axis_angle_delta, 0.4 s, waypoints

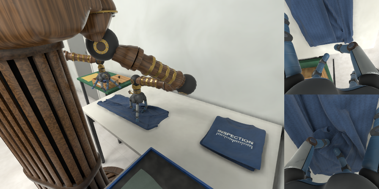R 480 -202 24, 0 0 -100, 23 -97 0, 26, tips 0 -23 179, 146 0 157, 0 23 179, -146 0 157. L 633 186 129, 0 0 -100, -99 -15 0, 30, tips 0 25 179, 145 0 158, 0 -25 179, -140 0 163. Base. Camera -422 -579 694, 83 31 -47, 31 -95 -8

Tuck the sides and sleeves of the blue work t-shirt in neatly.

right position: 0.1 -0.4 0.0; gripper: 1.0; thumb: 0.0 0.8 0.0; index: 0.0 0.0 0.0; middle: 0.0 -0.9 0.0; ring: 0.0 0.0 0.0
left gripper: 3.1; thumb: 0.0 0.1 0.0; index: 0.0 0.0 0.0; middle: 0.0 0.0 0.0; ring: -0.6 0.0 -0.6
base: 0.0 0.0 0.0
